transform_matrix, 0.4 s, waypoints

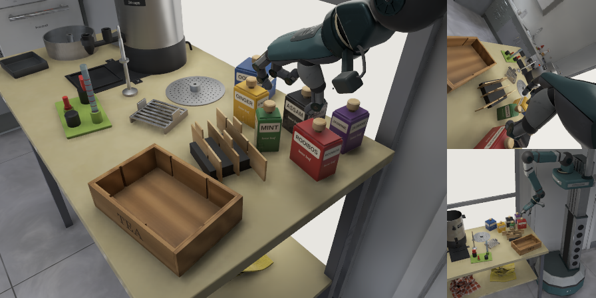R 417 37 187, 22 -18 -96, 93 35 15, 42, tips 15 7 121, 16 84 116, 6 44 74. Camera 37 368 473, 68 -39 -62, -50 -87 -1
matrix: -0.308 0.926 0.218 0.417 0.921 0.348 -0.175 0.037 -0.238 0.147 -0.960 0.187; gripper: 0.042; thumb: 0.015 0.007 0.121; index: 0.016 0.084 0.116; middle: 0.006 0.044 0.074

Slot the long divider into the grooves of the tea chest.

matrix: -0.522 0.847 0.104 0.453 0.793 0.526 -0.306 0.042 -0.314 -0.078 -0.946 0.177; gripper: 0.031; thumb: 0.016 0.014 0.109; index: 0.016 0.075 0.108
